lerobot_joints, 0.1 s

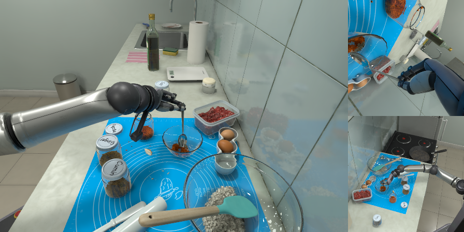R joints 68 78 121 62 116 38 55, 594 -560 148, 75 -54 -37, 50 84 -22, 0, tips 12 35 104, 20 43 105, 6 45 105, -8 36 47. Torso joints 785. Camera 221 -879 472, 59 55 -59, 70 -72 3
{"j1.pos": 67.7, "j2.pos": 78.3, "j3.pos": 121.1, "j4.pos": 62.1, "j5.pos": 115.8, "j6.pos": 38.0, "j7.pos": 54.9, "grip.pos": 0, "thumb_x.pos": 12.1, "thumb_y.pos": 34.6, "thumb_z.pos": 103.7, "index_x.pos": 20.0, "index_y.pos": 43.3, "index_z.pos": 105.5, "middle_x.pos": 5.9, "middle_y.pos": 44.5, "middle_z.pos": 105.0, "ring_x.pos": -8.1, "ring_y.pos": 35.7, "ring_z.pos": 46.5, "t1.pos": 785.2}

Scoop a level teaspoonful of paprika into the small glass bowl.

{"j1.pos": 67.9, "j2.pos": 78.1, "j3.pos": 121.1, "j4.pos": 61.8, "j5.pos": 115.6, "j6.pos": 38.3, "j7.pos": 55.0, "grip.pos": 0, "thumb_x.pos": 13.7, "thumb_y.pos": 52.7, "thumb_z.pos": 95.7, "index_x.pos": 17.3, "index_y.pos": 33.4, "index_z.pos": 101.2, "middle_x.pos": 4.3, "middle_y.pos": 37.0, "middle_z.pos": 100.1, "ring_x.pos": -8.1, "ring_y.pos": 35.3, "ring_z.pos": 46.9, "t1.pos": 785.2}
